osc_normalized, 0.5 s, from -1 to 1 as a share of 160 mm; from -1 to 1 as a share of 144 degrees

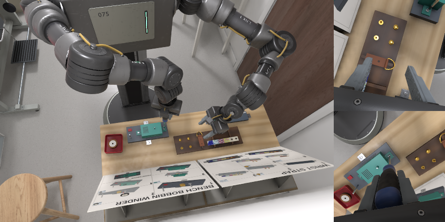R 390 99 174, 0 0 -100, 47 89 0, 29. L 461 266 93, 2 -42 -91, -100 -3 0, 60. Base. Camera 753 -26 1002, -41 15 -90, 24 97 5

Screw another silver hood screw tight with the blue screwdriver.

[0.001, -0.003, -0.058, 0.000, -0.001, -0.105, 0.97, 0.000, 0.000, 0.000, 0.000, 0.000, 0.000, -0.08, 0.000, 0.000, 0.000]
